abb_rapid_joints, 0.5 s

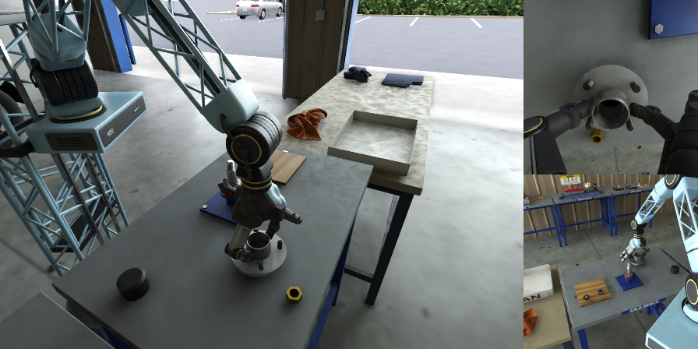R joints 44 45 15 98 -18 39 -73, 640 -381 52, 0 0 -100, 60 80 0, 55, tips 0 -40 162, 30 125 157, 0 38 163, -30 123 158. Torso joints 562. Camera 666 -818 545, -3 83 -55, 100 2 -2
MoveAbsJ [44.5,45.3,15.5,98.3,-17.9,38.8,-72.5], vmax, fine, tool0;
g_MoveTo 54.8;
Set_thumb [0.0,-40.3,161.9];
Set_index [30.3,124.8,156.9];
Set_middle [0.0,37.8,163.2];
Set_ring [-30.3,123.2,158.4];
Set_torso [561.7];

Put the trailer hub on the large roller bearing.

MoveAbsJ [44.5,45.3,15.5,98.4,-17.9,38.7,-72.5], vmax, fine, tool0;
g_MoveTo 37.1;
Set_thumb [0.0,-16.1,157.7];
Set_index [30.3,112.6,166.3];
Set_middle [0.0,1.9,149.8];
Set_ring [-30.3,111.6,167.7];
